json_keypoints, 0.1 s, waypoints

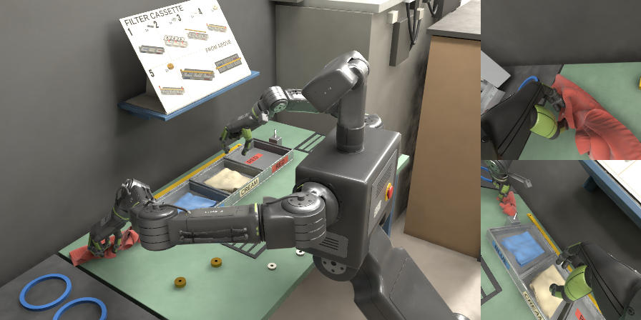R 466 -186 184, 14 5 -99, 93 33 15, 40, tips 15 20 125, 24 75 126, 6 74 126, -10 40 66, -22 39 60. L 647 256 15, 1 2 -100, -73 -69 -2, 20, tips 15 -32 123, 23 -67 124, 6 -66 124, -10 -41 59, -21 -40 53. Base. Camera -305 994 915, 47 -74 -48, -86 -52 -5
{"right": {"points": [449.2, -191.8, 302.6, 438.0, -195.9, 179.6, 493.6, -176.1, 188.3], "thumb": [14.6, 19.8, 124.6], "index": [24.2, 74.6, 125.7], "middle": [6.3, 74.1, 125.7], "ring": [-10.2, 40.5, 65.7], "little": [-21.6, 39.0, 59.9]}, "left": {"points": [645.7, 254.6, 134.7, 632.7, 242.9, 14.3, 661.5, 270.1, 15.1], "thumb": [15.5, -31.5, 123.0], "index": [22.9, -66.6, 124.5], "middle": [6.3, -65.8, 123.9], "ring": [-9.6, -40.6, 58.9], "little": [-21.3, -40.0, 53.4]}, "base": [0.0, 0.0, 0.000]}

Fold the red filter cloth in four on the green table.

{"right": {"points": [449.6, -191.9, 302.5, 438.3, -196.0, 179.4, 493.8, -176.2, 188.1], "thumb": [14.7, 19.5, 124.7], "ring": [-10.2, 40.5, 65.8], "little": [-21.3, 39.0, 59.9]}, "left": {"points": [645.8, 253.8, 130.2, 634.2, 244.9, 10.1, 656.6, 265.9, 10.3], "thumb": [15.5, -38.5, 122.0], "index": [22.9, -62.6, 124.5], "middle": [6.3, -61.8, 123.9], "ring": [-10.6, -42.2, 58.2], "little": [-21.2, -40.5, 53.3]}, "base": [-0.7, 0.0, 0.000]}
